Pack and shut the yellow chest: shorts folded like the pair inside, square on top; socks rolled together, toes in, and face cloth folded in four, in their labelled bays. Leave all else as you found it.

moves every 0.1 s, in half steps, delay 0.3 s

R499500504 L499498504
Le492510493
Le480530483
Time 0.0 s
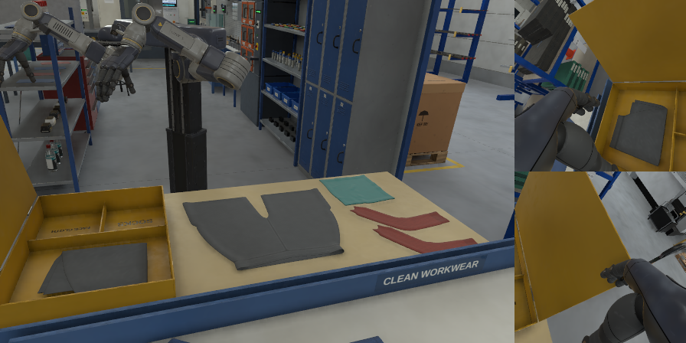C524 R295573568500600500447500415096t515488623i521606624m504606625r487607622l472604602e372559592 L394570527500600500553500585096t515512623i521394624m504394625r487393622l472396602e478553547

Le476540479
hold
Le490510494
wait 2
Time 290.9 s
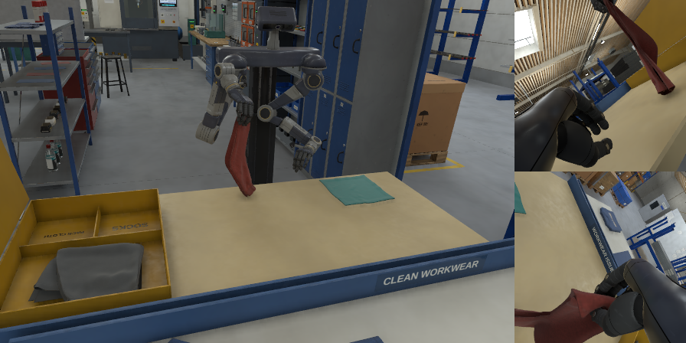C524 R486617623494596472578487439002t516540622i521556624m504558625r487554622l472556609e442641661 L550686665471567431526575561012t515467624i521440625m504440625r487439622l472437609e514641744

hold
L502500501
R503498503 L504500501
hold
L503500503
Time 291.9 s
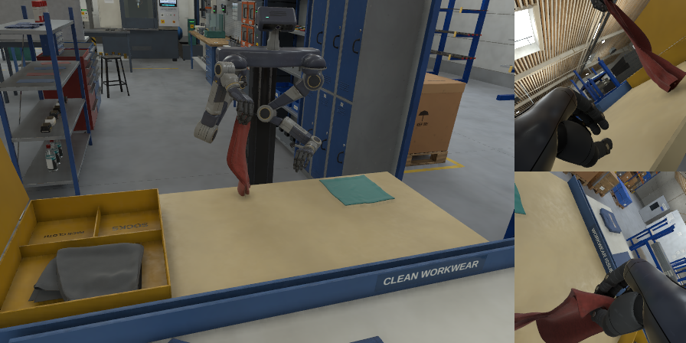C524 R486617623495596472578486439002t516540622i521556624m504558625r487554622l472556609e443641661 L551686665471567431526575561012t515467624i521440625m504440625r487439622l472437609e514641744

hold
hold
hold
hold
hold
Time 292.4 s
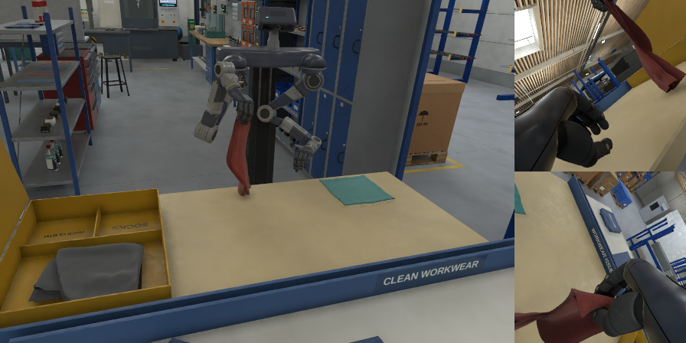C524 R486617623495596472578486439002t516540622i521556624m504558625r487554622l472556609e443641661 L551686665471567431526575561012t515467624i521440625m504440625r487439622l472437609e514641744

hold
hold
hold
hold
hold
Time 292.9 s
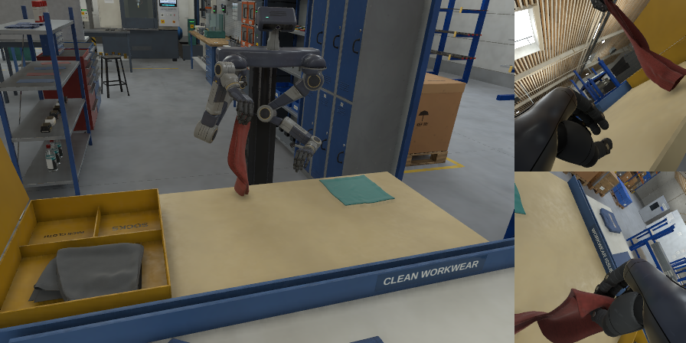C524 R486617623495596472578486439002t516540622i521556624m504558625r487554622l472556609e443641661 L551686665471567431526575561012t515467624i521440625m504440625r487439622l472437609e514641744

hold
hold
hold
hold
hold
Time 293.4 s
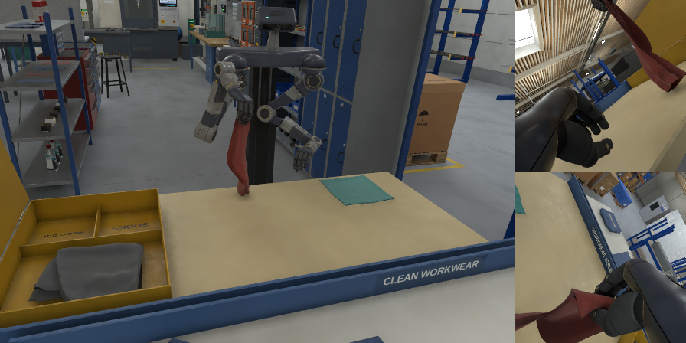C524 R486617623495596472578486439002t516540622i521556624m504558625r487554622l472556609e443641661 L551686665471567431526575561012t515467624i521440625m504440625r487439622l472437609e514641744

hold
hold
hold
hold
hold
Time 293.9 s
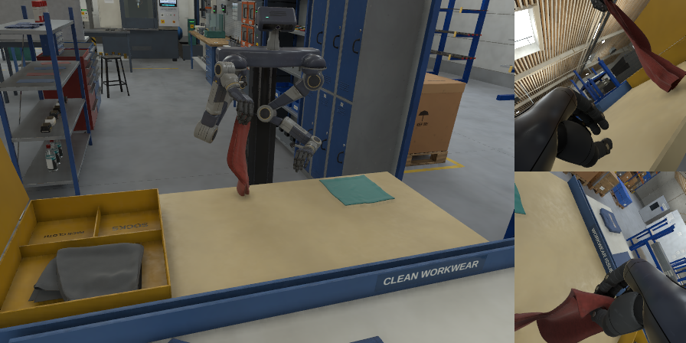C524 R486617623495596472578486439002t516540622i521556624m504558625r487554622l472556609e443641661 L551686665471567431526575561012t515467624i521440625m504440625r487439622l472437609e514641744

hold
hold
R502498504500502500500
R500498506500504500500e487494502
R500498506499506502500e480492504
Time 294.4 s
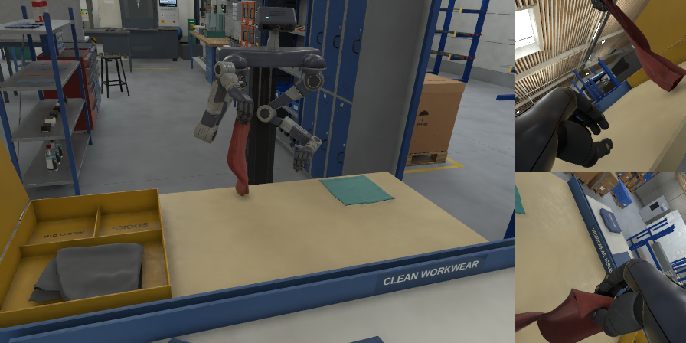C524 R486617623495596472578486439002t516540622i521556624m504558625r487554622l472556609e443641661 L551686665471567431526575561012t515467624i521440625m504440625r487439622l472437609e514641744

R500498506499508502500e485492502
R502498504500508500500e487494502
R503498505498506499500e486494504
R503498505498506499500e485494502
R500498506500508500500e486492501
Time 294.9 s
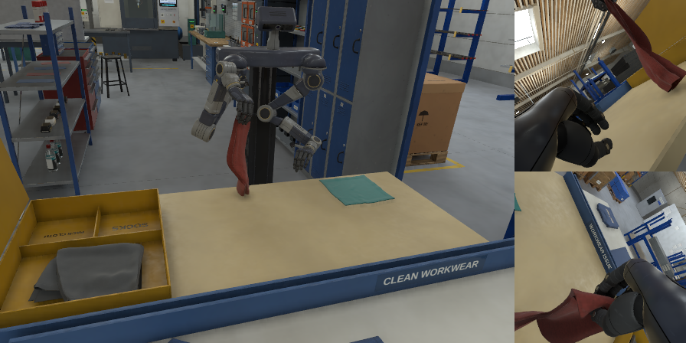C524 R486617623493596472574486434002t516540622i521556624m504558625r487554622l472556609e439640662 L551686665471567431526575561012t515467624i521440625m504440625r487439622l472437609e514641744

R500498506500508500500e486490501
R502498504500508500500e486490501
R502498504500508500500e486490501
R502498504500508500500e486490501
R500498506499510502500e487490499
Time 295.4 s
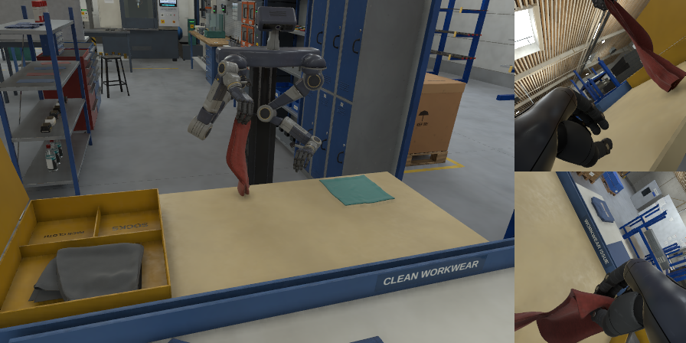C524 R486617624491596472569486429002t516540622i521556624m504558625r487554622l472556609e435637663 L551686665471567431526575561012t515467624i521440625m504440625r487439622l472437609e514641744

R500498506497510500500e487490499
R502498504498510499500e487488499
R502500504500510500500e486486498
R502498504500510500500e486486498
R502498504500510500500e489486498
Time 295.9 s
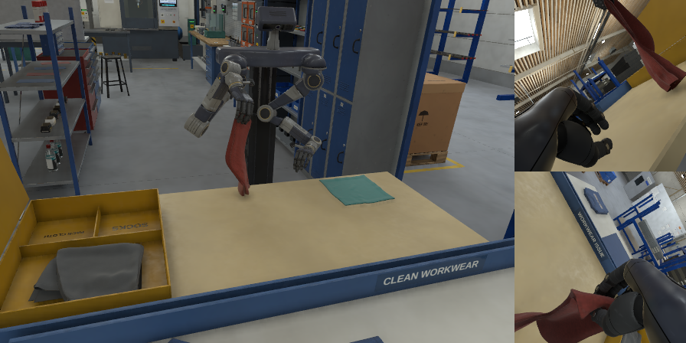C524 R486617625489595472562485423002t516540622i521556624m504558625r487554622l472556609e431634663 L551686665471567431526575561012t515467624i521440625m504440625r487439622l472437609e515641744

R502498504500510500500e489484498
R500500506500510500500e487484497
R502498504498510499500e487484497
R502498504497510500500
R502498504499512502500e491480495
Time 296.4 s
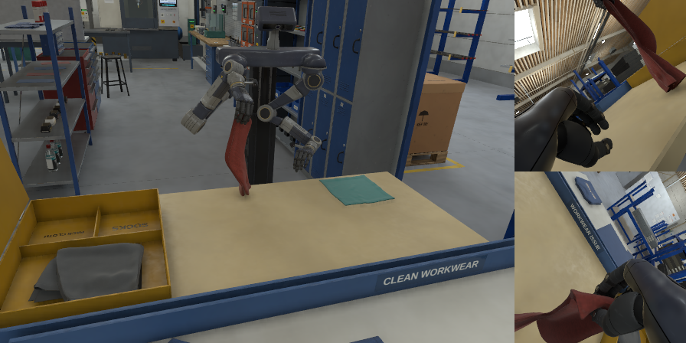C524 R485617625486596474555485418002t516540622i521556624m504558625r487554622l472556609e428630662 L551686665471567431526575561012t515467624i521440625m504440625r487439622l472437609e515641744

R502498504500512500500e488476495
R502500504500512500500e488478495
R502500504500510500500e491480495
R502498504500510500500e492478493
R502498504500512500500e494478492
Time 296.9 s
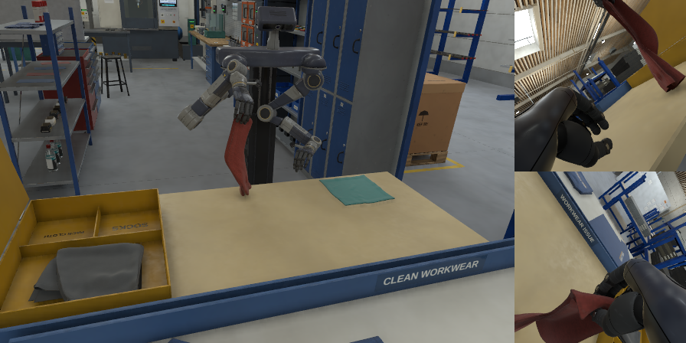C524 R485617625483595475545484412002t516540622i521556624m504558625r487554622l472556609e425625661 L551686665471567431526575561012t515467624i521440625m504440625r487439622l472437609e515641744

R502500504498512499500e494478495
R503500503497512500500
R503498503499512502500e496476489
R503498503500512500500e495470490
R500500503500512500500e495474493
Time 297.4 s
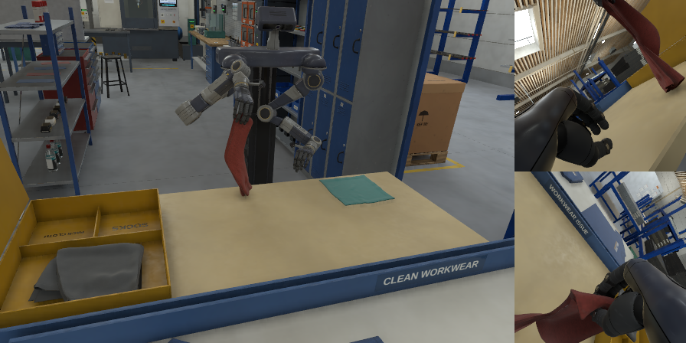C524 R485617626481595476535484408002t516540622i521556624m504558625r487554622l472556609e424619659 L551686665471567431526575561012t515467624i521440625m504440625r487439622l472437609e515641744

R502500504500512500500e498478490
R502498504500512500500e498476490
R503500503500510500500e498476493
R502500501498510499500e498476496
R500500503498512499500e502476494
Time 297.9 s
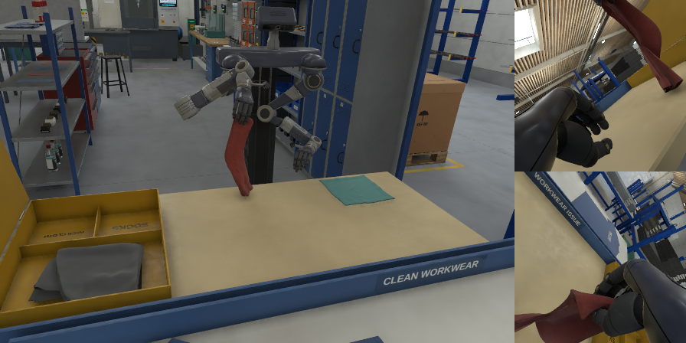C524 R485617626478595478524484404002t515540622i521556624m504558625r487554622l472556609e423612656 L551686665471567431526575561012t515467624i521440625m504440625r487439622l472437609e514641744

R502498504500512500500e499470492
R503500503499512502500e499464492
R503500503499512502500e499466492
R503500503500510500500e498462496
R503500503500510500500e498462496
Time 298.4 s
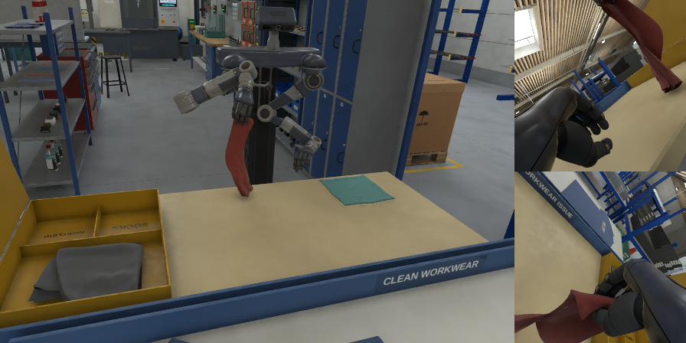C524 R485618626476595480514483402002t515540622i521556624m504558625r487554622l472556609e423604654 L551686665471567431526575561012t515467624i521440625m504440625r487439622l472437609e514641744

R500500503498510499500e501468498
R502502501500508500500e503478497
R507506498500506500500e504480495
R514512493e504474495
R519518490e503468497
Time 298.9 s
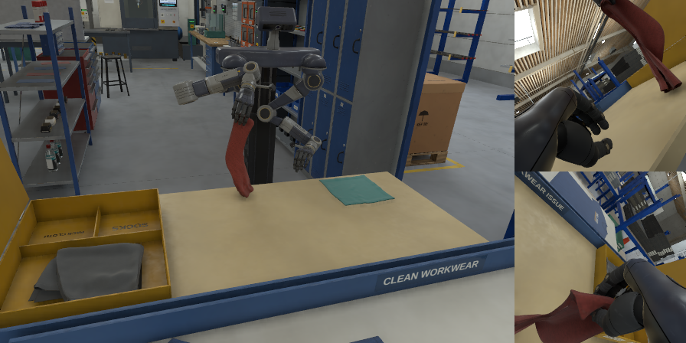C524 R485619626475595482504483402002t515540622i521556624m504558625r487554622l472556609e423595653 L551686665471567431526575561012t515467624i521440625m504440625r487439622l472437609e514641744

R520522489e505466497
R520524489e510470495
R519520490500498500500e511482494
R518518492500496500500e507488495
R516516490500496500500e507494495
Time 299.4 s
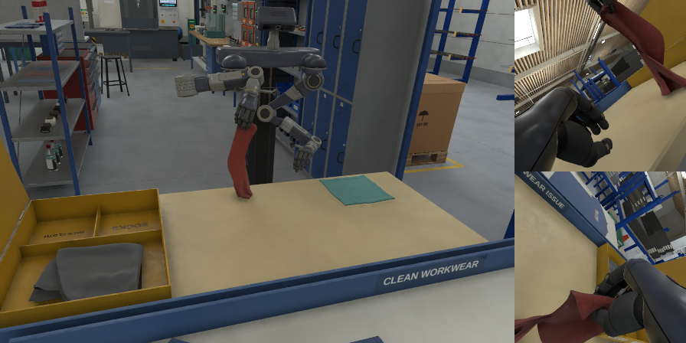C524 R490624622474595482503483402002t515540622i521556624m504558625r487554622l472556609e424587652 L551686665471567431526575561012t515467624i521440625m504440625r487439622l472437609e514641744

R515516492498496499500
R515516492498496499500
R515516492500496500500
R515514492500496500500
R515512495
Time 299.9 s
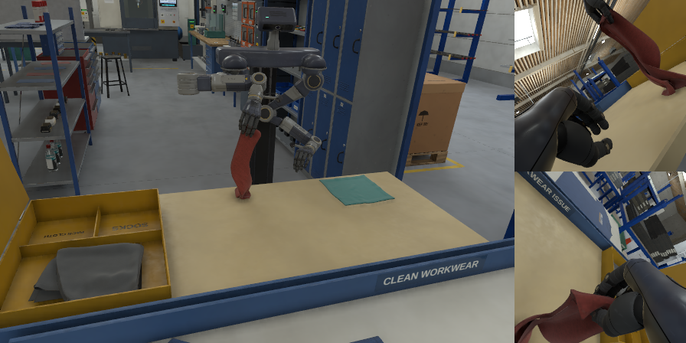C524 R494629619475595481507482402002t515540622i521556624m504558625r487554622l472556609e426586650 L551686665471567431526575561012t515467624i521440625m504440625r487439622l472437609e514641744

R515512495500498500500
R514514493500496500500
R512512495
R512512495500496500500
R511510494
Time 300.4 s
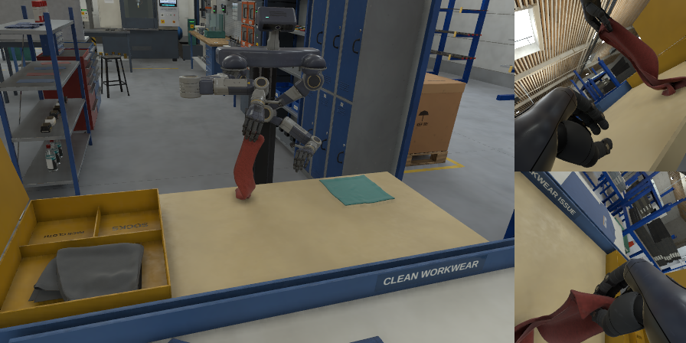C524 R497634616476595481510483402002t515540622i521556624m504558625r487554622l472556609e429589648 L551686665471567431526575561012t515467624i521440625m504440625r487439622l472437609e514641744

R510510495
R508506499
hold
hold
hold
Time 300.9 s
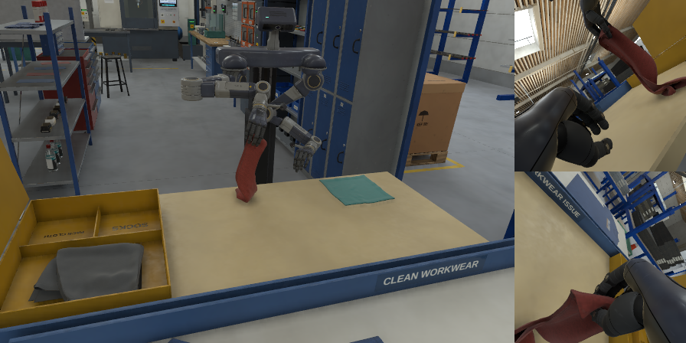C524 R500637614476595481511483402002t515540622i521556624m504558625r487554622l472556609e431591647 L551686665471567431526575561012t515467624i521440625m504440625r487439622l472437609e514641744

hold
hold
R503486500
R507476498499498502500e504480498
R510472498
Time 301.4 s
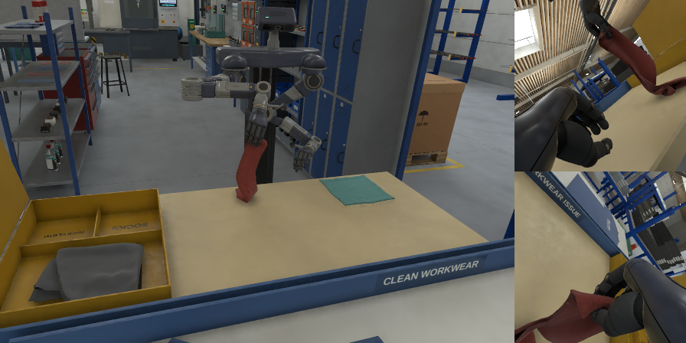C524 R500637614476595481511483402002t515540622i521556624m504558625r487554622l472556609e431591647 L551686665471567431526575561012t515467624i521440625m504440625r487439622l472437609e514641744

R511470496
R512470492498500499500
R515474492
R516480490
R519488490
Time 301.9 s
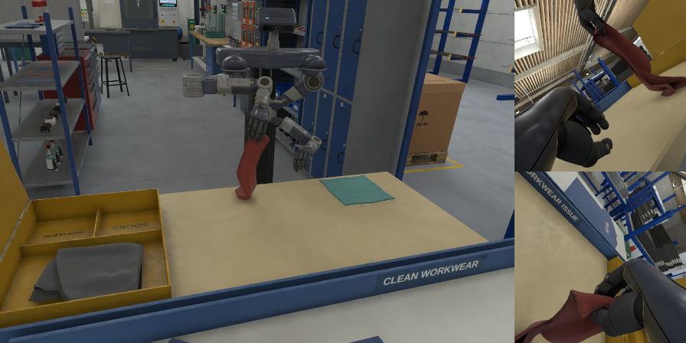C524 R502630612476595480512482402002t515540622i521556624m504558625r487554622l472556609e432587646 L551686665471567431526575561012t515467624i521440625m504440625r487439622l472437609e514642744

R520494489500498500500
R522498487
R523500486500498500500
R524502484
R524502484498498499500e521494491
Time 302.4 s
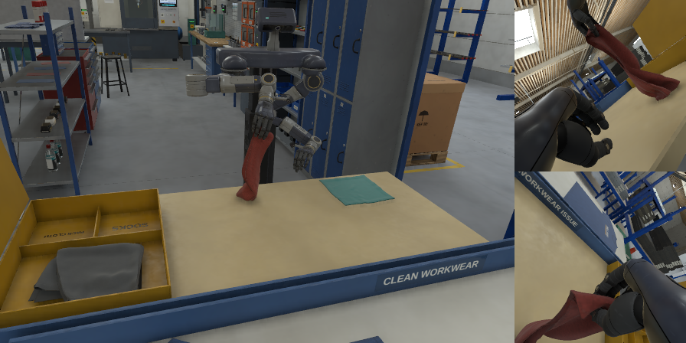C524 R507627608476595480513482402002t515540622i521556624m504558625r487554622l472556609e437586644 L551686665471567431526575561012t515467624i521440625m504440625r487439622l472437609e514642744

R525504487498496499500e517494493
R522506487e517500493
R519506490e518510492
R511502494e512508495
Re503498500
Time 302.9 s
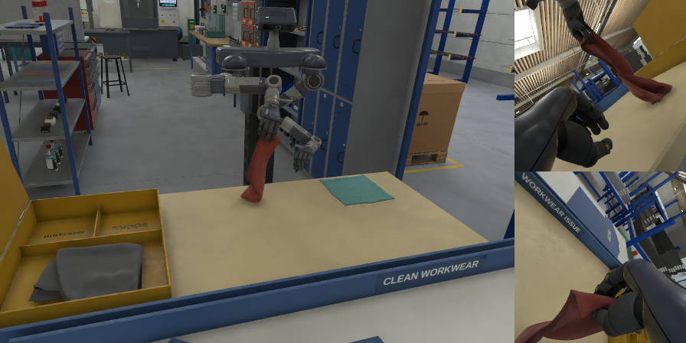C524 R513628604477595479515482403002t515540622i521556624m504558625r487554622l472556609e442585642 L551686665471567431526575561012t515467624i521440625m504440625r487439622l472437609e514641744

hold
hold
R502498504
hold
hold
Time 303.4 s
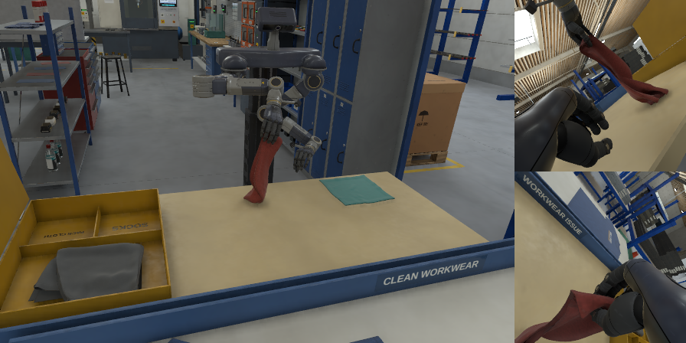C524 R515629602477595479515482403002t515540622i521556624m504558625r487554622l472556609e443586641 L551686665471567431526575561012t515467624i521440625m504440625r487439622l472437609e514641744

hold
R509502505500494500500
R520508507502486501500
R525510508500482503500
R527512508500482500500
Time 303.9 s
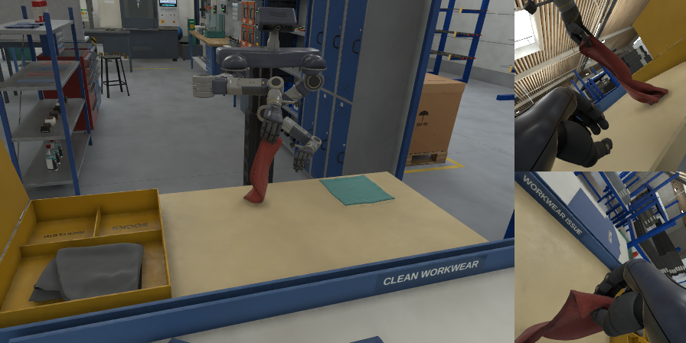C524 R515629603478595478517482403002t515540622i521556624m504558625r487554622l472556609e443586641 L551686665471567431526575561012t515467624i521440625m504440625r487439622l472437609e514641744

R529514507500480500500
R530514505500480500500
R530516505500478500500
R531518503500476500500
R530520502498476499500
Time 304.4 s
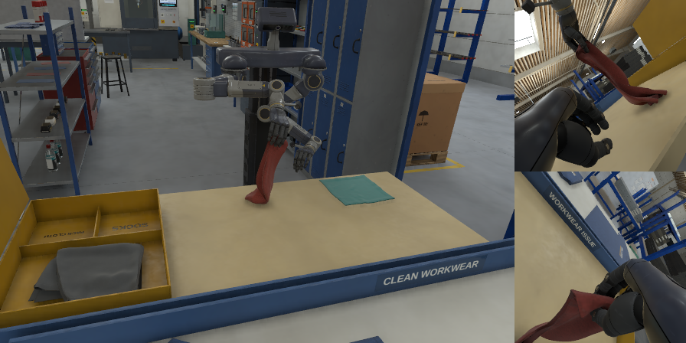C524 R523633604481595475534483408002t515540622i521556624m504558625r487554622l472556609e445589640 L551686665471567431526575561012t515467624i521440625m504440625r487439622l472437609e514641744

R530522502498474499500e494512500
R528522501498474499500e496506502
R527522497498476499500t500504499m500499499e499512502
R527522497498476499500t500503499
R525522495498476499500m500499500
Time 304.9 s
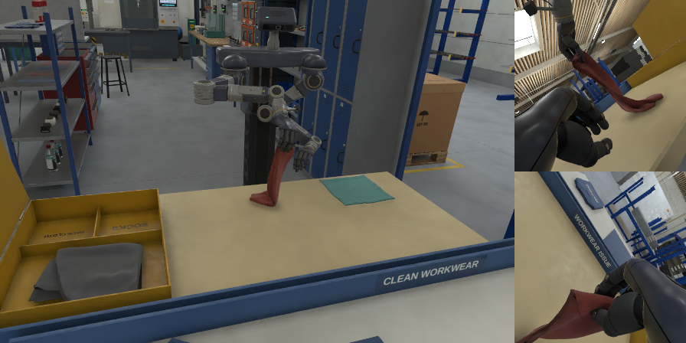C524 R531639603488595471555482418002t516540622i521556624m504558625r487554622l472556609e444592640 L551686665471567431526575561012t515467624i521440625m504440625r487439622l472437609e514641744

R524522494498476499500
R524522494500478497500
R521522494500480497500l500499500
R518520494498480499500
R515518492498482499500
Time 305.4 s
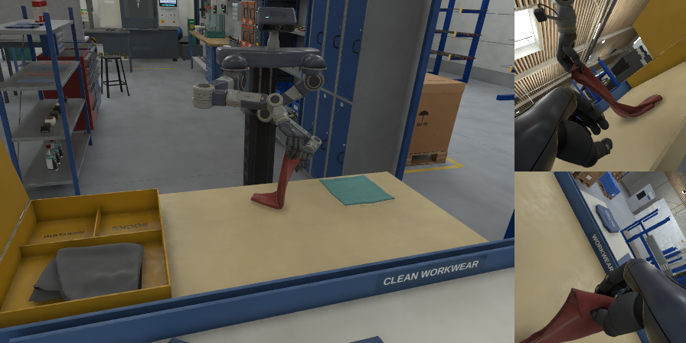C524 R539646601496595469572481433002t516540622i521556624m504558625r487554622l472556609e443597641 L551686665471567431526575561012t515467624i521440625m504440625r487439622l472437609e514641744

R511514494498486499500e503502500
R507508498e500500500
R504500501498498499500e500500500
hold
hold
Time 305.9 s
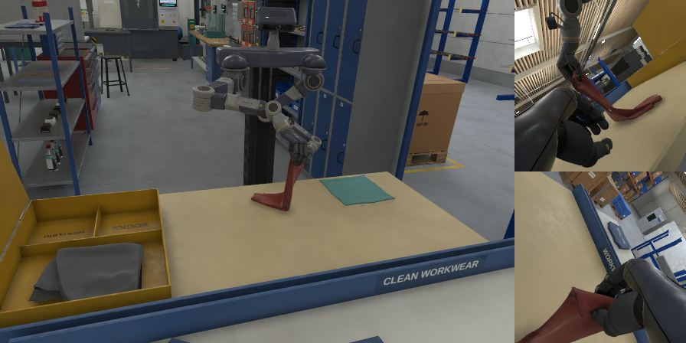C524 R542650599501595467580480444002t516540622i521556624m504558625r487554622l472555609e443598641 L551686665471567431526575561012t515467624i521440625m504440625r487439622l472437609e514641744

R500498503
hold
hold
Le496496486
Le494492473
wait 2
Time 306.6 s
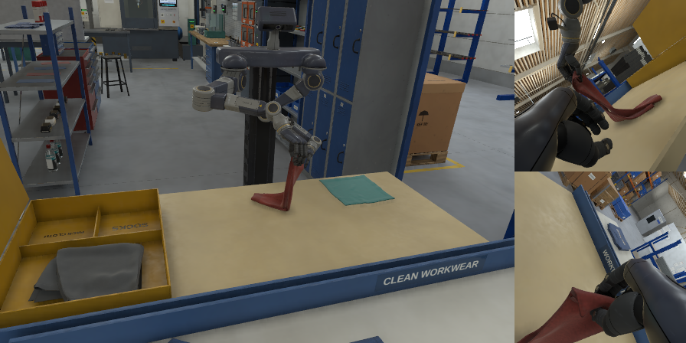C524 R542650599501594467580479444002t516540622i521556624m504558625r487554622l472555609e443598641 L551686665471567431526575561012t515467624i521440625m504440625r487439622l472437609e514641743

hold
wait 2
R499500504 B501501500
R496500507 B502501500
R495500509 B504502500
R493498508 B505503500
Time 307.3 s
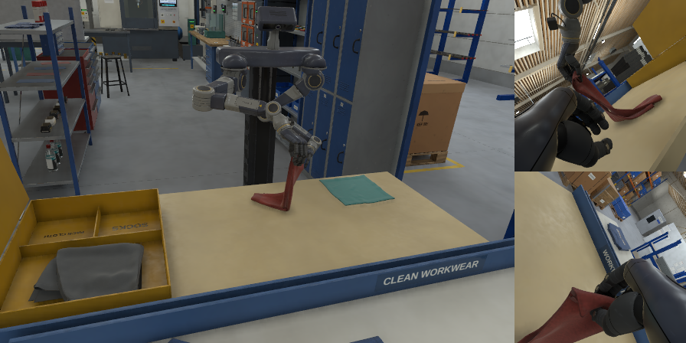C524 R542650599501594467580479444002t516540622i521556624m504558625r487554622l472555609e443599641 L551686665471567431526575561012t515467624i521440625m504440625r487439622l472437609e514640741

R492498509 B506504500
R489498512 B506504500
R487498515 B507505500
R486498517 B509505500
R483500517 B510506501
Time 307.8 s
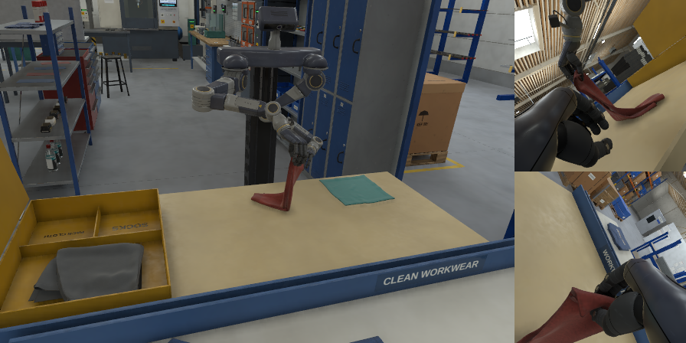C524 R542650599501594467580479444002t516540622i521556624m504558625r487554622l472555609e443599640 L553686663471567431526575561012t515467624i521440625m504440625r487439622l472437609e516640739

R483500517502500501500 B510506501
R481500518 B511507500
R482498521 B512507500
R479498521e480496511 B512508500
R477498520e475494513 B513508500
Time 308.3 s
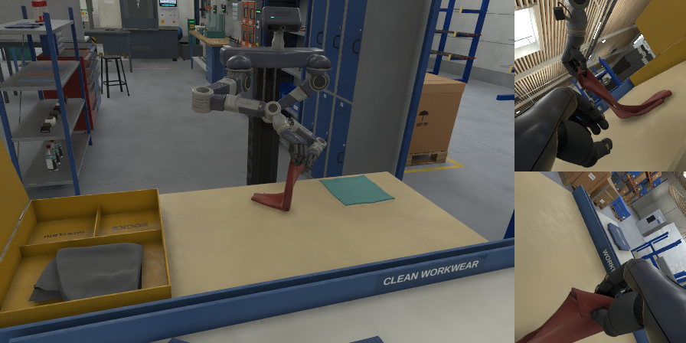C524 R542651599501595468580480444002t516540622i521556624m504558625r487554622l472555609e442599638 L557686659471567431526575561012t515467624i521440625m504440625r487439622l472437609e521640735

R477498523e474498515 B513508500
R477500523e476502516 B514508501
R476500524e478500516 B514509501
R476498524e474500517 B514509500
R476498522e473498519 B514508500
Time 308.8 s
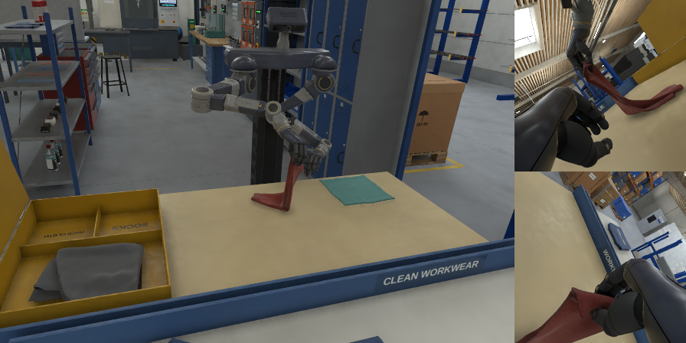C524 R542651599501595468580480444002t516540622i521556624m504558625r487554622l472555609e442599637 L564686654471567431526575561012t515467624i521440625m504440625r487439622l472437609e527640729

R475498523e474500520 B514508500
R475500523e474500520 B514509500
R477500523e479498519 B514509500
R480498523e479496519 B514508501
R479498521e480496520 B513508501
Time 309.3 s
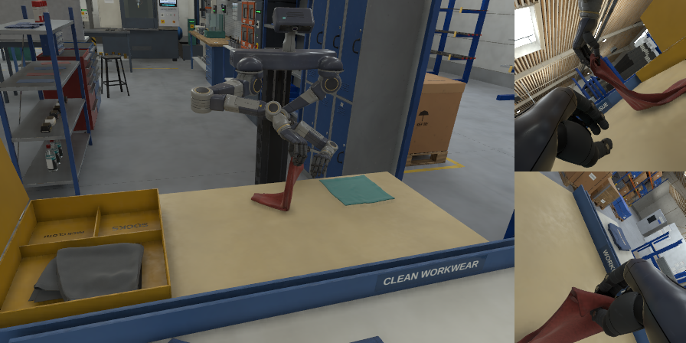C524 R542651598501595468580480444002t516540622i521556624m504558625r487554622l472555609e442599636 L570686648471567431526575561012t515467624i521440625m504440625r487439622l472437609e534640723

R476498522e477498523 B512508500
R479498521e479498521 B512508500
R482498521e483500520 B511507500
R484500518e484500518 B511506500
R484500515e484498518 B510506500
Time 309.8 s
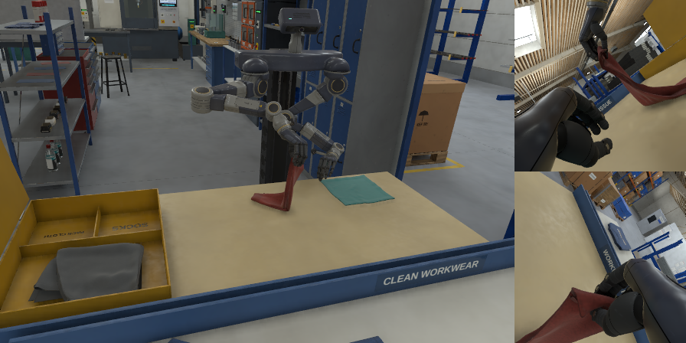C524 R542650598501595468580480444002t516540622i521556624m504558625r487554622l472555609e442599637 L577686642471567431526575561012t515467624i521440625m504440625r487439622l472437609e540640717

R484498515e488494516 B509506500
R487498515e490496515 B508505500
R490498515e491498513 B507504500
R489500512500502500500e489498512 B506504500
R491500511 B505503500
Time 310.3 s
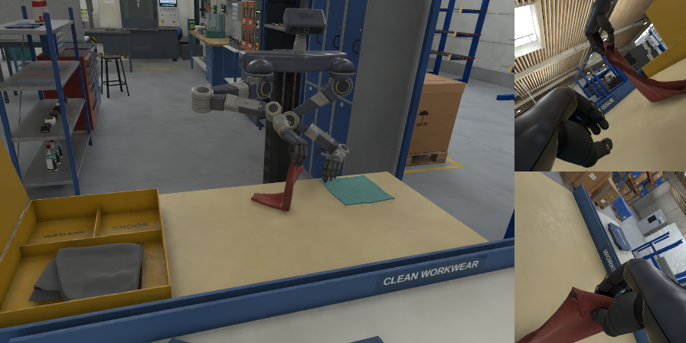C524 R542651598501595468580480444002t516540622i521556624m504558625r487554622l472555609e443598638 L582686638471567431526575561012t515467624i521440625m504440625r487439622l472437609e545640713

R495498509 B504502500
R498498506 B503501500
B502501500
R500498503
R500498503
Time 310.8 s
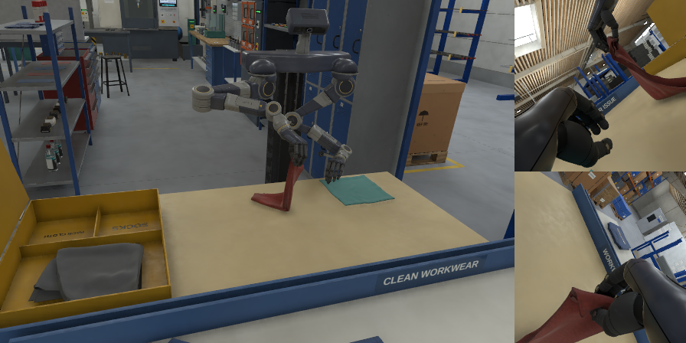C524 R542651598501595468580480443002t516540622i521556624m504558625r487554622l472555609e443598638 L584686636471567431526575561012t515467624i521440625m504440625r487439622l472437609e547640711

hold
hold
hold
R507506498500496500500
R512512495501494498500
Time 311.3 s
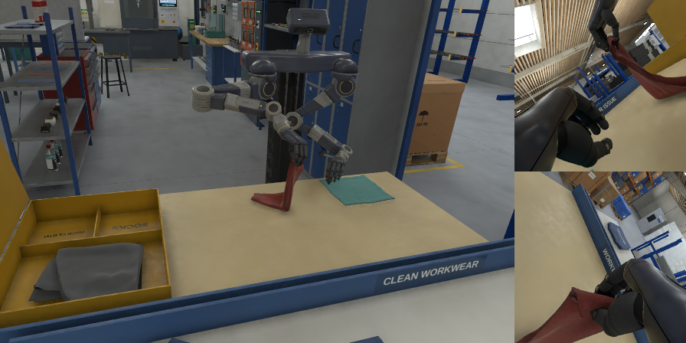C524 R542650598501595468580480443002t516540622i521556624m504558625r487554622l472555609e443598638 L585686635471567431526575561012t515467624i521440625m504440625r487439622l472437609e547640711

R515514492500492497500
R515516492500492497500
R516516490500492497500
R519518490500490497500
R522520490500488497500
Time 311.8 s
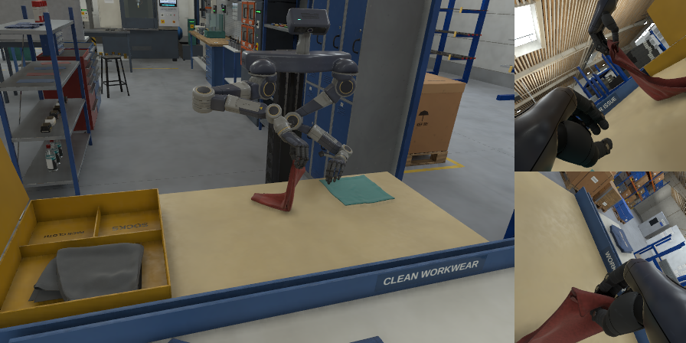C524 R544653596504595468582479447002t516540622i521556624m504558625r487554622l472555609e444599637 L585686635471567431526575561012t515467624i521440625m504440625r487439622l472437609e547640711

R523520488501488496500
R522522487501490496500
R522522487500490497500
R523522488500488497500
R526522488501486496500
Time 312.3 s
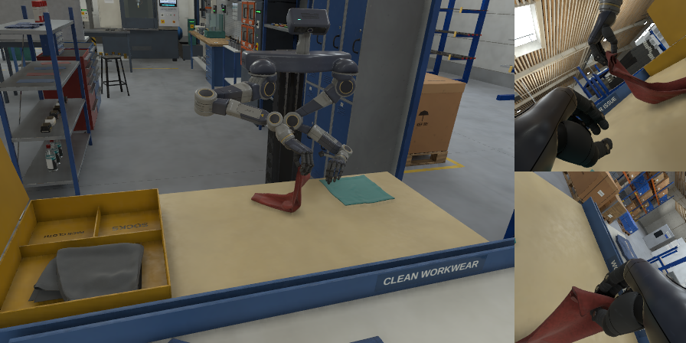C524 R550659592510595470586477455002t516540622i521556624m504558625r487554622l472555609e447601633 L585686635471567431526575561012t515467624i521440625m504440625r487439622l472437609e547640711

R525522487501488496500
R525522487501490496500
R527522487502490494500
R527522487502490494500
R526520488502490494500
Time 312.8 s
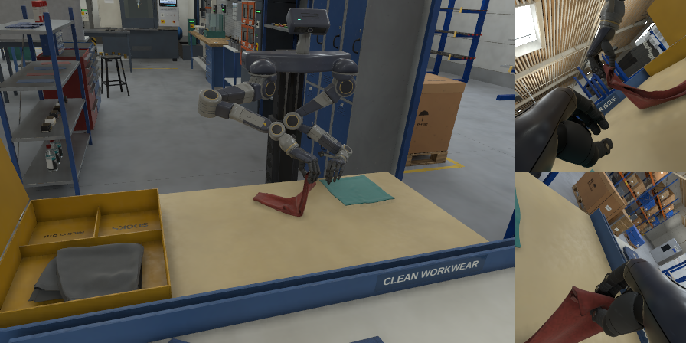C524 R557666588516595472590474465002t516540622i521556624m504558625r487554622l472555609e453600627 L585686635471567431526575561012t515467624i521440625m504440625r487439622l472437609e547640711

R526520491504490495500
R525520490504490495500
R525520490502492494500
R525516490501492496500
R522516493501492496500
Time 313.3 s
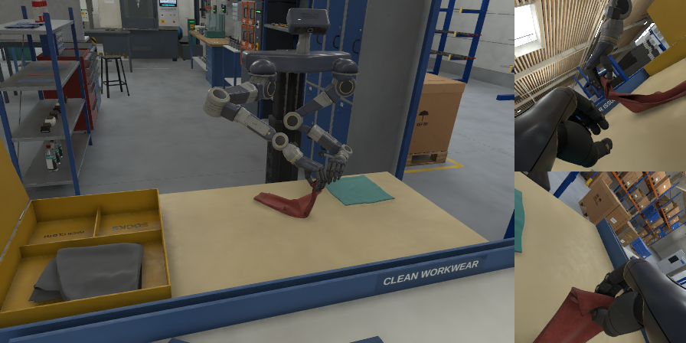C524 R564672584524594477592470473002t516540622i521556624m504558625r487554622l472555609e462595618 L585686635471567431526575561012t515467624i521440625m504440625r487439622l472437609e547640711

R522514493503494497500
R521514494503494497500
R518512494503494497500
R517512496503494497500
hold
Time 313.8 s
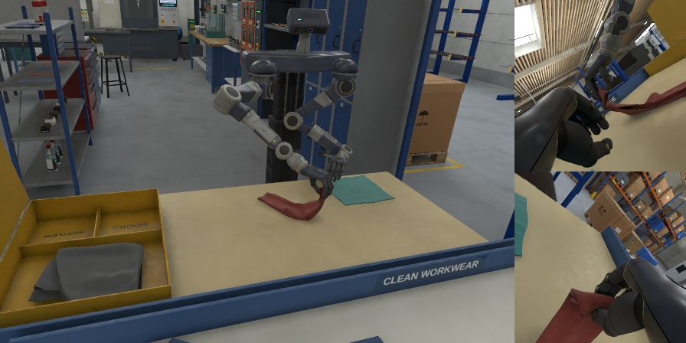C524 R570677581529594481592467479002t516540622i521556624m504558625r487554622l472555609e473591612 L585686635471567431526575561012t515467624i521440625m504440625r487439622l472437609e547640711

hold
hold
hold
hold
hold
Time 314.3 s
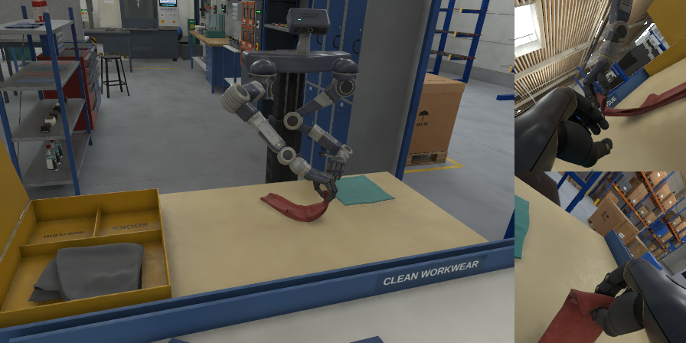C524 R573679580531594483592466482002t516540622i521556624m504558625r487554622l472555609e477590610 L585686635471567431526575561012t515467624i521440625m504440625r487439622l472437609e547640711

hold
R509504502500498497500 L506500500500498500500
R516510503501496496500 L510500495500496500500
R519516506503494497500 L512500492500494500500
R520518507504494495500 L515500489500492500500
R517520504502494494500 L515500489500492500500
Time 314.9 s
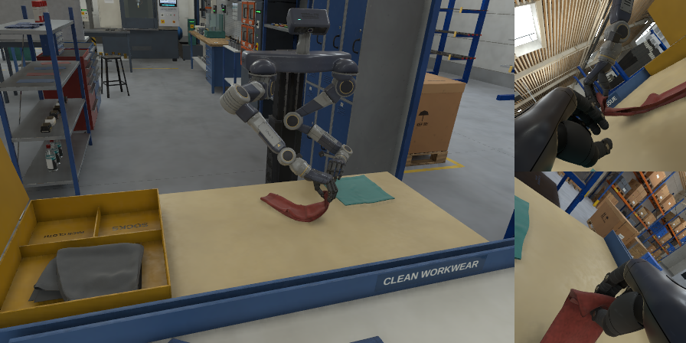C524 R574680580533593484592464483002t516540622i521556624m504558625r487554622l472555609e479591610 L586686635472567431525575562012t515467624i521440625m504440625r487439622l472437609e547640711

R515520505502492494500 L515500489500492500500
R510520504504492493500 L518502489500492500500
R506520502504494493500e513528498 L518502489500492500500
R502522501502496491500e500536503 L516500488500492500500
R499522504501498490500e492540506 L516500488500492500500
